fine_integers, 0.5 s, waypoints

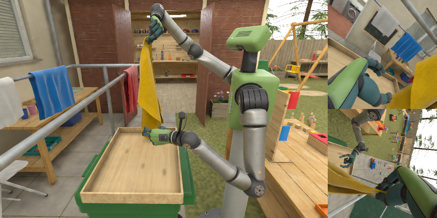R 547 105 1487, 47 58 -66, -84 53 -13, 0, tips 16 35 126, 25 49 125, 4 52 126, -10 43 56, -22 42 50. L 482 264 1080, 56 -81 -20, -82 -57 -1, 52, tips 15 -13 124, 24 -80 125, 6 -80 125, -10 -40 66, -22 -39 59. Camera 217 979 1473, 26 -90 -36, -96 -27 -1
54659,10541,148702,-11783,20052,3686,22,1575,3532,12570,2482,4926,12535,406,5181,12561,-1025,4317,5596,-2189,4169,5043,48169,26428,107972,18221,-9631,14966,5167,1511,-1339,12417,2379,-8003,12532,610,-8007,12548,-1020,-4004,6612,-2167,-3889,5930

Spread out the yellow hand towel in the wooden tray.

54651,10532,148723,-11784,20045,3682,0,1712,6104,11650,2100,3872,12164,542,4136,12026,-1040,4341,5587,-2148,4167,5042,48183,26438,107992,18220,-9632,14966,5177,1491,-1308,12421,2367,-8057,12560,607,-8002,12552,-1030,-4002,6559,-2107,-3904,5905
